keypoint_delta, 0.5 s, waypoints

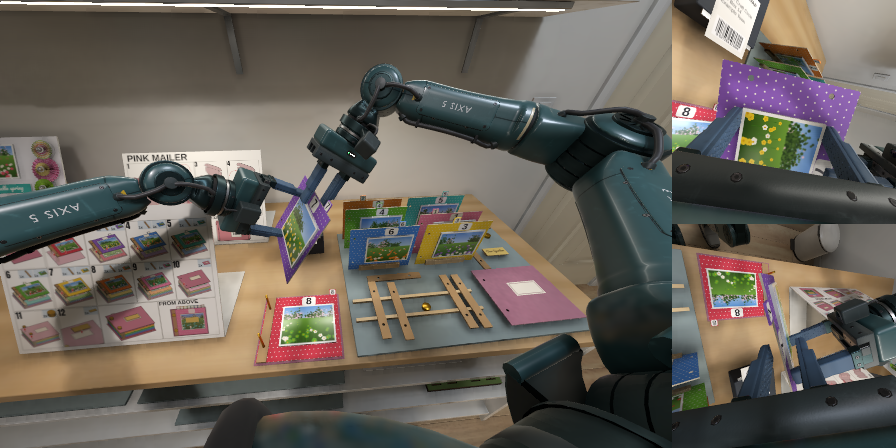R -40 219 364, -54 82 -19, -77 -57 -27, 28. L -101 268 388, 71 56 44, 53 -82 19, 94. Base. Camera 511, 0 61 80, 100 0 0

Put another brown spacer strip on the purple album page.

R540468512503501496510502480 L517508481469540523476508490 B500500500
